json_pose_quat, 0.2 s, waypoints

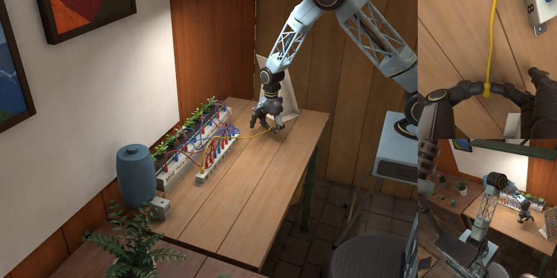R 643 -125 847, -1 -3 -100, 87 -49 1, 9, tips 0 -18 157, 30 94 176, 0 14 159, -30 95 176. Base. Camera 168 1403 1750, 40 -76 -51, -90 -44 -3
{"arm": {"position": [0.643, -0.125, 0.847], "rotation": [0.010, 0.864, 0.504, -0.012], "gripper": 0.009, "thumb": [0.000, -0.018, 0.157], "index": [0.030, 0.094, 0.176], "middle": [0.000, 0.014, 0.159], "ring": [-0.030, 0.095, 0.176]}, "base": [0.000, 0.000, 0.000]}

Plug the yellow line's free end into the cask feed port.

{"arm": {"position": [0.635, -0.107, 0.881], "rotation": [0.009, 0.874, 0.486, -0.010], "gripper": 0.000, "thumb": [0.000, -0.006, 0.150], "middle": [0.000, -0.006, 0.147]}}
